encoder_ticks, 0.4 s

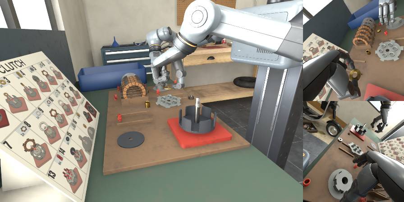R joints 6 71 -1 125 97 -73 -34, 464 -265 77, 0 0 -100, 35 94 0, 96, tips 17 -13 122, 29 106 123, 6 107 125, -18 107 121. L joints 54 51 -40 106 75 -71 1, 605 82 137, 0 1 -100, -57 82 0, 16, tips 17 -23 108, 26 -68 109, 6 -44 66, -13 -41 58. Torso joints 580. Base. Camera 850 541 310, -35 -86 -38, -92 40 -6
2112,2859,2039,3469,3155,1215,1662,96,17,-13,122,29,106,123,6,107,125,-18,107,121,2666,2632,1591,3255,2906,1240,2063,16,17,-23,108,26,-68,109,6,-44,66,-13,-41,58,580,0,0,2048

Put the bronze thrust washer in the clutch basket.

2113,2858,2038,3467,3155,1214,1661,96,17,-13,122,29,106,124,6,107,125,-18,107,121,2539,2768,1710,3330,3075,1225,1862,2,17,-26,107,25,-64,108,6,-44,66,-13,-41,58,580,0,0,2048
